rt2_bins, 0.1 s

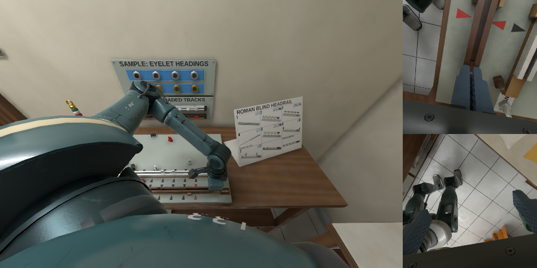R 267 -329 491, 0 0 -100, 0 -100 0, 110. L 320 188 66, -4 5 -100, 76 65 0, 3. Base. Head 40 43. Camera 93 53 612, 56 47 -68, 64 -77 0

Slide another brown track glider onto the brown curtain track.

0 128 128 128 128 128 128 0 122 136 128 127 126 128 255 128 128 128 128 128
